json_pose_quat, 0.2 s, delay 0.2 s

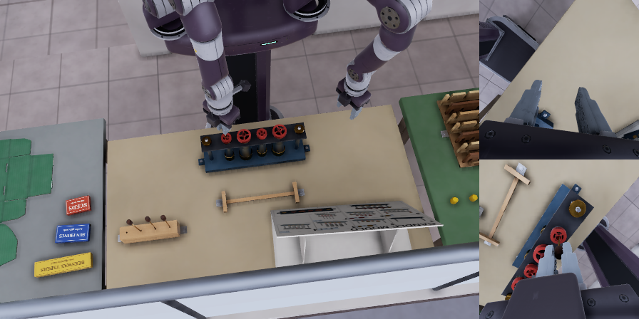R 308 -85 1030, 0 -2 -100, -71 -70 1, 13. L 248 315 930, 0 0 -100, 86 51 0, 50. Base. Camera 921 -52 2162, -41 0 -91, 12 99 -5
{"right": {"position": [0.308, -0.085, 1.030], "rotation": [0.008, 0.923, -0.385, 0.004], "gripper": 0.013}, "left": {"position": [0.248, 0.315, 0.930], "rotation": [0.001, -0.497, -0.868, 0.001], "gripper": 0.050}, "base": [0.000, 0.000, 0.000]}

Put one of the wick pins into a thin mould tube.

{"right": {"position": [0.307, -0.085, 0.985], "rotation": [0.005, 0.923, -0.385, 0.006], "gripper": 0.000}}
